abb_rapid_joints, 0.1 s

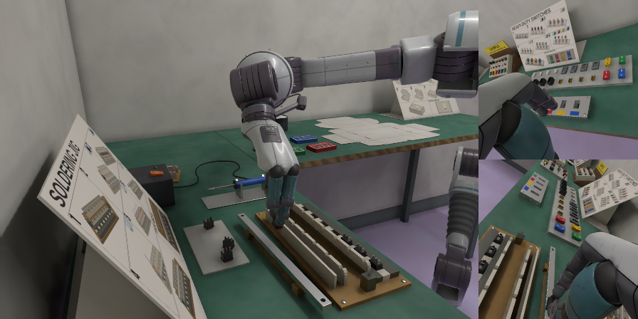R joints 99 74 -65 97 97 -56 -23, 748 -451 890, 3 0 -100, 77 64 2, 0, tips 21 44 153, 24 73 155, 9 55 79. L joints 122 30 -75 113 58 -97 77, 718 -23 1033, 0 0 -100, -100 0 0, 119, tips 22 14 152, 30 -130 154, 6 -130 154. Torso joints 341. Camera 1232 -228 1174, -80 -50 -32, -52 85 -3
T_ROB_R: MoveAbsJ [99.4,74.4,-65.0,96.7,96.9,-56.3,-22.7], vmax, fine, tool0;
T_ROB_R: g_MoveTo 0.0;
T_ROB_R: Set_thumb [21.1,44.0,152.8];
T_ROB_R: Set_index [23.9,73.3,154.7];
T_ROB_R: Set_middle [8.6,55.4,79.1];
T_ROB_L: MoveAbsJ [122.3,29.9,-74.8,113.1,58.1,-97.3,76.7], vmax, fine, tool0;
T_ROB_L: g_MoveTo 119.0;
T_ROB_L: Set_thumb [21.5,13.5,151.9];
T_ROB_L: Set_index [29.9,-129.7,153.6];
T_ROB_L: Set_middle [5.8,-130.2,154.5];
Set_torso [341.0];

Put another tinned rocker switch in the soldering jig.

T_ROB_R: MoveAbsJ [100.0,77.9,-67.4,104.2,98.7,-53.9,-21.9], vmax, fine, tool0;
T_ROB_R: Set_thumb [23.3,60.6,147.1];
T_ROB_R: Set_index [27.0,57.0,149.2];
T_ROB_R: Set_middle [8.6,55.7,79.0];
T_ROB_L: MoveAbsJ [122.5,29.9,-74.7,113.1,58.2,-97.5,76.7], vmax, fine, tool0;
Set_torso [338.7];
